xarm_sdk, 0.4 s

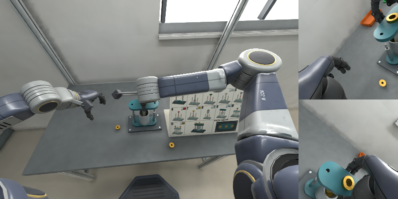R 457 -8 200, 0 0 -100, 100 1 0, 53, tips 15 13 124, 23 81 125, 6 81 125, -10 42 56, -22 42 51. L 436 209 207, 0 0 -100, -94 34 0, 76, tips 15 -1 124, 24 -92 125, 6 -92 126, -10 -41 66, -21 -39 60. Base. Head -5 50. Camera 111 -6 644, 64 -6 -77, -9 -100 0
right.set_servo_cartesian([457.3, -7.9, 199.7, 179.9, 0.1, 90.5])
right.set_gripper_position(466)
right.move_thumb(15.2, 13.2, 124.4)
right.move_index(23.2, 81.0, 125.1)
right.move_middle(6.4, 80.8, 125.2)
right.move_ring(-10.1, 42.0, 56.2)
right.move_little(-22.0, 41.7, 50.9)
left.set_servo_cartesian([436.2, 208.7, 206.5, 180.0, 0.0, -110.0])
left.set_gripper_position(676)
left.move_thumb(15.0, -0.7, 124.2)
left.move_index(23.8, -91.9, 125.4)
left.move_middle(6.4, -92.1, 125.5)
left.move_ring(-10.2, -40.6, 65.5)
left.move_little(-21.0, -38.7, 59.6)
base.move(0.0, 0.0, 0.0)
head.move(-4.9, 49.9)

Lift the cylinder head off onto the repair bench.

right.set_servo_cartesian([406.9, -7.7, 200.3, 179.9, 0.1, 90.5])
right.set_gripper_position(335)
right.move_thumb(16.6, 43.5, 118.1)
right.move_index(22.3, 67.2, 123.2)
right.move_middle(5.7, 64.0, 121.1)
right.move_ring(-10.5, 41.6, 56.8)
right.move_little(-21.5, 41.8, 51.3)
left.set_servo_cartesian([435.9, 208.5, 206.5, 180.0, 0.1, -110.1])
left.move_thumb(15.1, -0.8, 124.3)
left.move_index(23.8, -92.1, 125.3)
left.move_middle(6.4, -92.3, 125.5)
left.move_ring(-10.3, -40.6, 65.2)
left.move_little(-21.0, -38.9, 59.0)
base.move(-0.1, 0.1, 0.0)
